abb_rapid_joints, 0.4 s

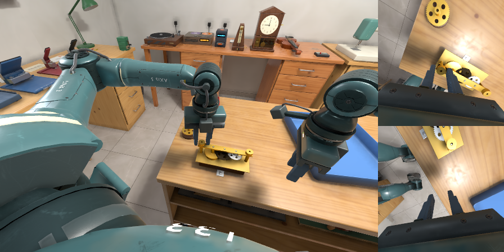R joints 104 19 -99 100 102 -84 160, 417 -21 127, 0 0 -100, 99 16 -1, 34. L joints 92 58 -91 120 -89 90 103, 387 225 91, -1 0 -100, 65 -76 -1, 28. Torso joints 321. Base. Head 38 42. Camera 95 51 456, 59 46 -67, 61 -79 0
T_ROB_R: MoveAbsJ [103.5,18.9,-98.6,99.6,102.2,-84.0,159.8], vmax, fine, tool0;
T_ROB_R: g_MoveTo 33.7;
T_ROB_L: MoveAbsJ [91.5,57.8,-91.2,120.1,-88.9,90.2,102.7], vmax, fine, tool0;
T_ROB_L: g_MoveTo 27.8;
Set_torso [320.6];
Set_base [0.0,0.0,0.0];
Set_head [37.8,41.8];

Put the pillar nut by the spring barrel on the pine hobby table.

T_ROB_R: MoveAbsJ [104.2,18.8,-98.7,99.5,102.9,-84.2,159.6], vmax, fine, tool0;
T_ROB_L: MoveAbsJ [92.4,58.0,-91.5,120.1,-88.1,90.1,50.7], vmax, fine, tool0;
Set_torso [315.9];
Set_base [0.0,-0.1,0.0];
Set_head [37.7,41.8];
